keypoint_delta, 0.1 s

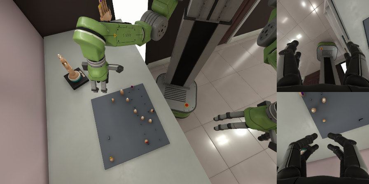R -167 473 299, -15 99 0, 0 0 -100, 26, tips 18 -21 146, 18 21 147, -18 21 147, -18 -21 147. L 360 471 107, 0 100 0, -97 0 24, 126, tips 18 74 147, 18 -74 147, -18 -74 147, -18 74 147. Base. Camera 638, -1 87 48, 100 1 0

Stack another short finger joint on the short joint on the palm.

R542517473495500496505500497t500499500i500500500m500500500 L500500500500500500500500500 B500500500
